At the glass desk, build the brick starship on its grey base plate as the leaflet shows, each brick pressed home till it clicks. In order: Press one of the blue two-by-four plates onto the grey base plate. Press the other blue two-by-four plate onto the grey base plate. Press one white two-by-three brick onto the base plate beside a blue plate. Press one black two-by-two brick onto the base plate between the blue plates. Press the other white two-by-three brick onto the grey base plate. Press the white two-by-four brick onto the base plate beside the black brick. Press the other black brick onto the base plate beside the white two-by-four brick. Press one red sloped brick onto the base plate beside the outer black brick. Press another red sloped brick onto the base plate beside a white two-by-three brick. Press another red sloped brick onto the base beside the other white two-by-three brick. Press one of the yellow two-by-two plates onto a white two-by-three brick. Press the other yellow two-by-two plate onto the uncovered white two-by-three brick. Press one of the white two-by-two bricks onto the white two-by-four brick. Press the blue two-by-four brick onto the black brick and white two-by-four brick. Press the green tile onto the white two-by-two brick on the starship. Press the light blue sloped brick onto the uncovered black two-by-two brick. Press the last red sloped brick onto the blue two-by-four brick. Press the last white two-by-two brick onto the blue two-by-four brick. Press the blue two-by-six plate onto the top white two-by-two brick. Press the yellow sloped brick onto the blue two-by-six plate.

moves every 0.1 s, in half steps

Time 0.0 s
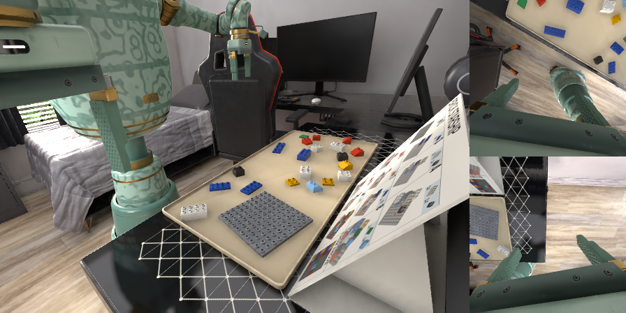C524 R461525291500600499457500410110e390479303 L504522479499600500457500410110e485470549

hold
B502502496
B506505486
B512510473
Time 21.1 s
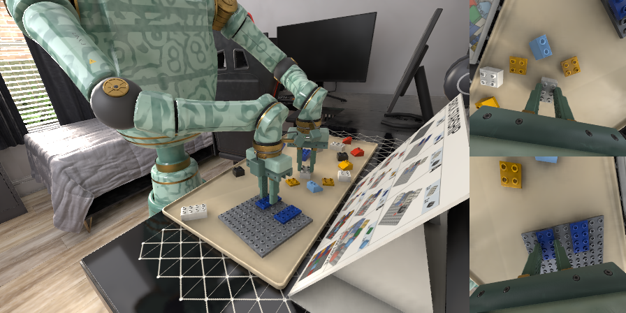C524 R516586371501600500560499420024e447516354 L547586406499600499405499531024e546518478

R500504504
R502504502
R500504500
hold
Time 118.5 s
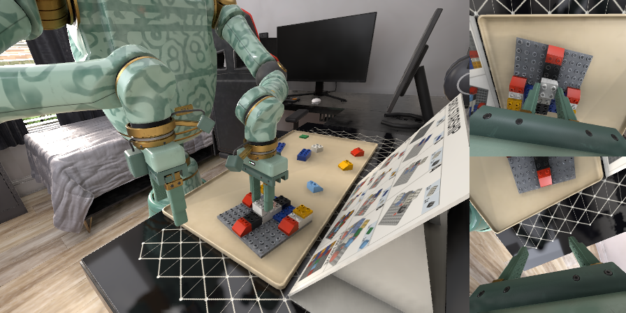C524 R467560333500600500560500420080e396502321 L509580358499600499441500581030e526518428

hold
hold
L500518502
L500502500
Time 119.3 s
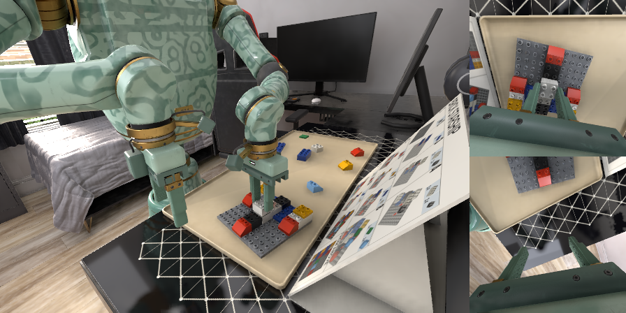C524 R467560332499600500560500420080e396502321 L509580358499600498441501581030e526519429

L500506504
L498506504
L498506502
L500506500
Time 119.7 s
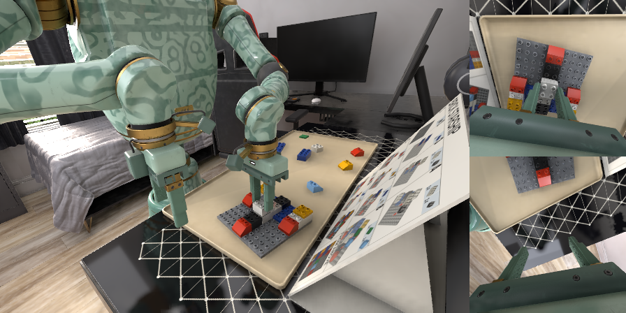C524 R467560332499600500560500420080e396502321 L509580358499600498441501581030e526519429

L498506500
hold
L500504502
hold
hold
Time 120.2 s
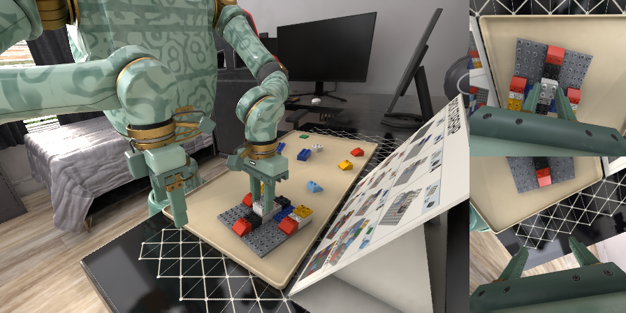C524 R467560332499600500560500420080e396502321 L509580358499600498441500581030e526519429

L500506504
L500514504
L500524502
L500530502
L500536502
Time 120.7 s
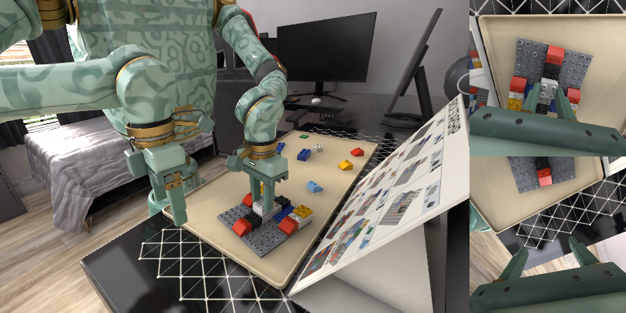C524 R467560333500600500560500420080e396502321 L509580358499600499441500581030e526518428

L500538504
hold
hold
L500518502
L498502500
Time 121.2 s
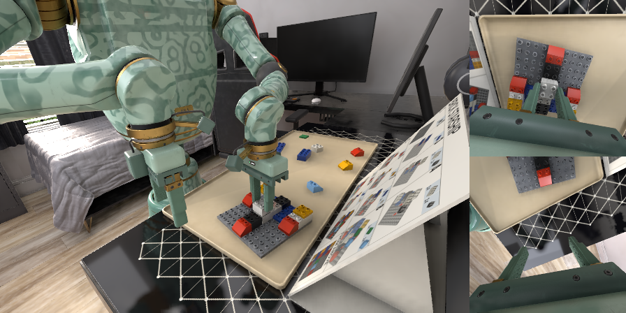C524 R467561332499600500560500420080e396502321 L509580358499600499441500581030e526518428

hold
L498504500
L500504504
L502504506500500502500
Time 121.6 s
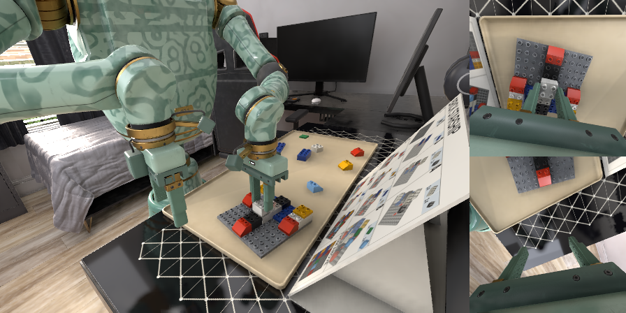C524 R467560332499600500560500420080e396502321 L509580358499600498441501581030e526519429

L502504502
L502506500
L500504500
L498504502
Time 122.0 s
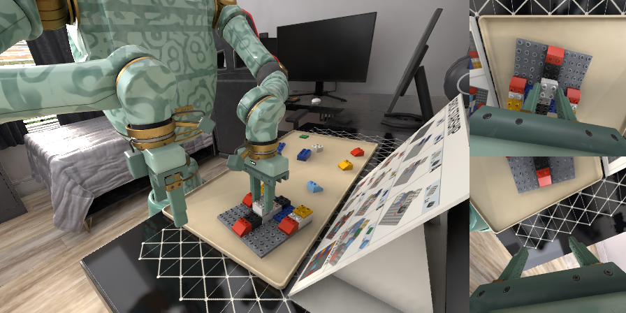C524 R467560332499600500560500420080e396502321 L509580358498600499441500581030e526519429

hold
L500504500
L500504502
L500504504
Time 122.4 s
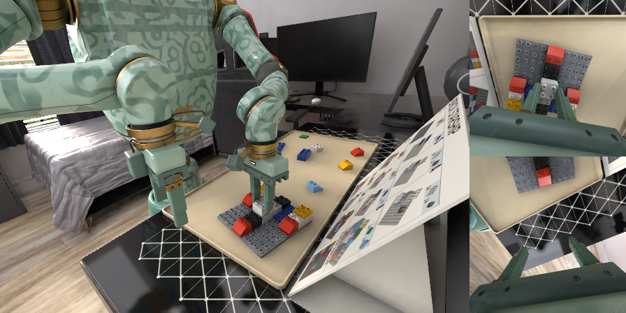C524 R467560332499600500560500420080e396502321 L509580358498600499441500581030e526519429

hold
L502506502
L502514502
L500524502
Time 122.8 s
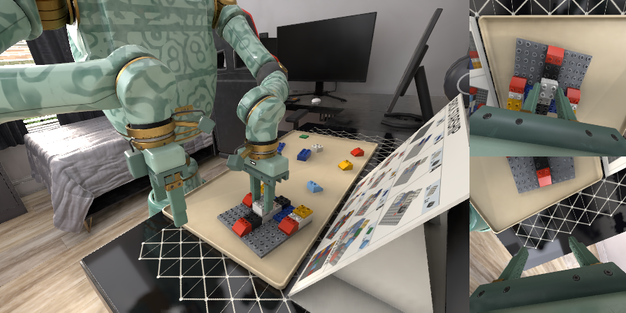C524 R467560332500600500560500420080e396502321 L509580358498600499441500581030e526519429

L500530502
L500536502
L502538502
hold
hold
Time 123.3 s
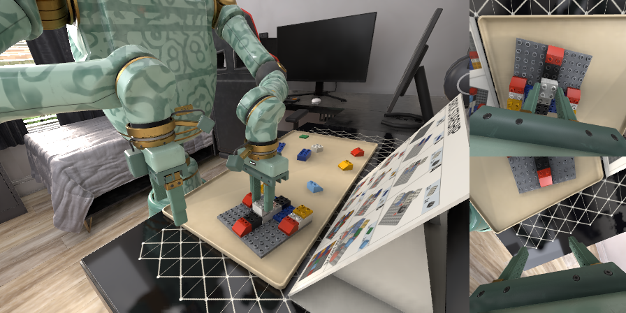C524 R467560333500600500560500420080e396502321 L509580358498600499441499581030e526518428

L500518502
L500500502
L500496502
hold
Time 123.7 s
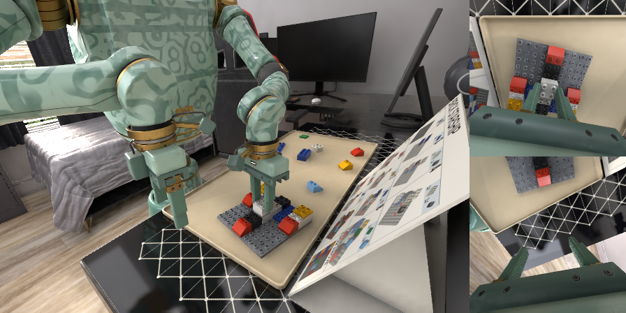C524 R467561332499600500560500420080e396502321 L509580358498600499441500581030e527519429

L500498502
L500502500
L500504500
L500504502
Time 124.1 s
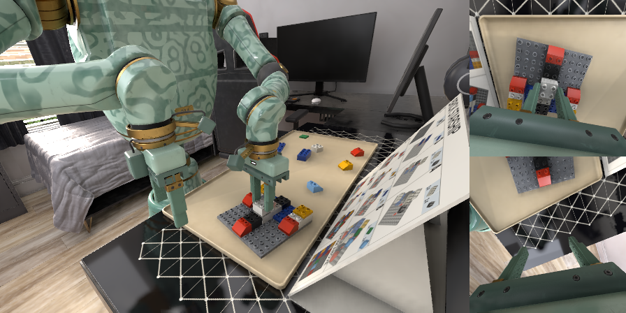C524 R467560332499600500560500420080e396502321 L509580358498600499441500581030e526519429

hold
hold
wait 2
L502502502
L502502504500500502500
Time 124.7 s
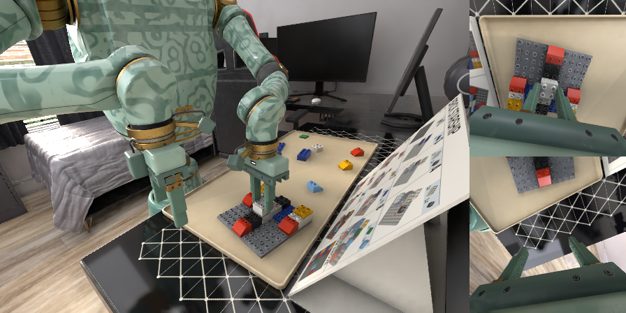C524 R467560332499600500560500420080e396502321 L509580358498600498441500581030e526519429

hold
L500502502
hold
L500502500
hold
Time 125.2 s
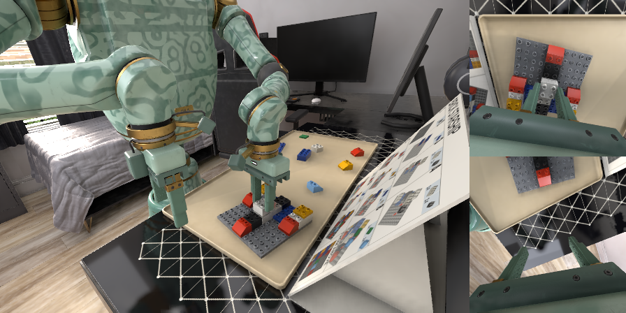C524 R467560332499600500560500420080e396502321 L509580358497600498441499581030e527519429

hold
L500512500
L498520500498500498500
L498522500
